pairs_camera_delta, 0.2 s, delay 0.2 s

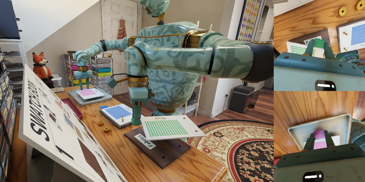R -368 -21 960, -2 95 30, 79 -17 58, 33. L -2 96 472, -3 95 30, -14 -30 94, 33. Base. Camera 317, 2 -95 -31

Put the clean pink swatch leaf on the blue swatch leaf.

R: position x=+1 y=-3 z=+0 rotation rx=+0.0 ry=-0.2 rz=-0.1 grip=-33 | L: position x=+0 y=+0 z=+0 rotation rx=+0.0 ry=+0.0 rz=-0.1 grip=-33 | base forward=+0 left=+0 turn_left=+0.0
